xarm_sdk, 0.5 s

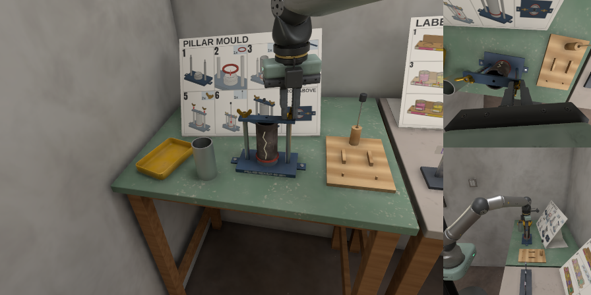R 573 260 155, 0 0 -100, 26 -97 0, 12. Camera 8 213 460, 77 30 -57, 29 -95 -11
arm.set_servo_cartesian([572.8, 259.9, 155.1, 179.8, 0.1, 15.2])
arm.set_gripper_position(89)

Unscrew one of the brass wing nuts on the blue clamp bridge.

arm.set_servo_cartesian([572.8, 259.9, 156.2, 179.8, 0.0, 24.4])
arm.set_gripper_position(321)
